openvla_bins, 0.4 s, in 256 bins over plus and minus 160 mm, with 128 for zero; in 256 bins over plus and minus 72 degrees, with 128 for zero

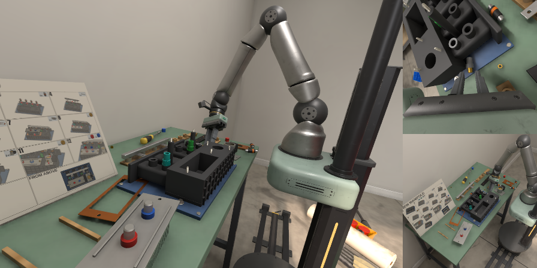R 33 38 833, -25 91 -34, -63 11 77, 24. Base. Camera 311, 12 -96 -26

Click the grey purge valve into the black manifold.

128 151 124 131 127 134 55 128 128 128
